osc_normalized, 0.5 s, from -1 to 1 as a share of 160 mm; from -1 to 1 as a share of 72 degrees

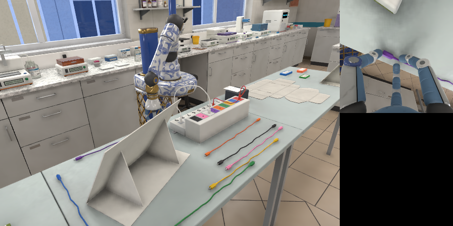R 322 -356 25, 0 -2 -100, -1 -100 2, 33, tips 0 -43 147, 13 7 146, -13 8 147. Base. Camera 1217 -991 593, -69 58 -42, 66 75 -4

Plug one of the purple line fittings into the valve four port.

[-0.001, 0.002, -0.047, 0.000, 0.000, 0.000, 0.55, 0.000, 0.019, -0.001, 0.000, 0.000, 0.000, 0.000, 0.000, 0.000, 0.000, 0.000, 0.000]
